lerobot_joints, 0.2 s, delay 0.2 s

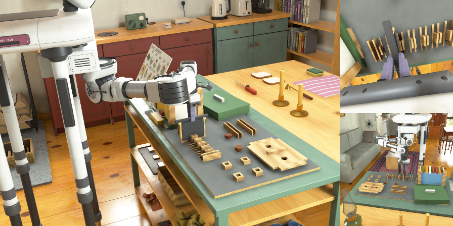R joints 56 98 -91 131 -85 83 66, 602 57 120, 1 0 -100, 14 -99 0, 13. Torso joints 648. Base. Camera 236 -1453 807, 16 91 -39, 98 -21 -7
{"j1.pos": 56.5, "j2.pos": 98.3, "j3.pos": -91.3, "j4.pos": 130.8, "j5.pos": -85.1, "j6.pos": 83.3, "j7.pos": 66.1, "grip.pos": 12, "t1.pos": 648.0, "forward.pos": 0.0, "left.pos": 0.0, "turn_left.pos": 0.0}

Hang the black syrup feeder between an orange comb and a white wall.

{"j1.pos": 57.0, "j2.pos": 101.0, "j3.pos": -85.8, "j4.pos": 130.1, "j5.pos": -79.5, "j6.pos": 85.8, "j7.pos": 65.3, "grip.pos": 6, "t1.pos": 648.1, "forward.pos": -0.2, "left.pos": -0.1, "turn_left.pos": 0.0}
